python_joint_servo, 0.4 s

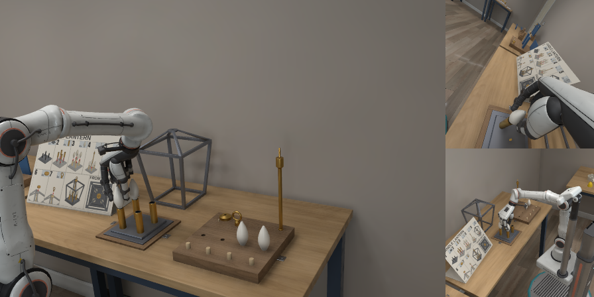R joints -9 -1 106 14 83 -112, 484 203 108, -1 -1 -100, 8 100 -1, 4, tips 4 48 176, 39 82 178, 9 64 98, -14 59 88, -31 58 80. Torso joints 377. Base. Camera -231 -965 680, 69 65 -31, 67 -74 -6
arm.servo_j([-0.160, -0.013, 1.844, 0.244, 1.450, -1.951])
arm.gripper.move(0.004)
arm.move_thumb(0.004, 0.048, 0.176)
arm.move_index(0.039, 0.082, 0.178)
arm.move_middle(0.009, 0.064, 0.098)
arm.move_ring(-0.014, 0.059, 0.088)
arm.move_little(-0.031, 0.058, 0.080)
torso.move(0.377)
base.move(0.000, 0.000, 0.000)

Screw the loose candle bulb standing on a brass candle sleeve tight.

arm.servo_j([-0.161, -0.013, 1.847, 0.244, 1.448, -1.950])
arm.gripper.move(0.003)
arm.move_thumb(0.001, 0.047, 0.176)
arm.move_index(0.042, 0.084, 0.178)
arm.move_middle(0.009, 0.064, 0.097)
arm.move_ring(-0.014, 0.059, 0.087)
arm.move_little(-0.031, 0.058, 0.079)
